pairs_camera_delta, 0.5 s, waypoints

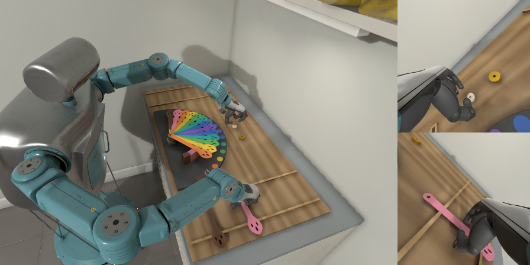R 156 252 780, -1 74 67, 95 -21 24, 13, tips 17 27 106, 17 66 108, 6 44 74. L 172 -44 1067, -1 74 67, -95 20 -24, 16, tips 18 -25 106, 17 -69 108, 6 -43 74. Base. Camera 719, 1 -74 -67

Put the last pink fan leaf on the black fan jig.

R: position x=+0 y=+0 z=+0 grip=-8 thumb thumb_x=+1 thumb_y=+5 thumb_z=+0 index index_x=+1 index_y=-7 index_z=+0 middle middle_x=+0 middle_y=+0 middle_z=+0 | L: position x=+0 y=+0 z=+0 grip=-1 thumb thumb_x=+0 thumb_y=+0 thumb_z=+0 index index_x=+0 index_y=+0 index_z=+0 middle middle_x=+0 middle_y=+0 middle_z=+0 | base forward=+0 left=+0 turn_left=+0.0
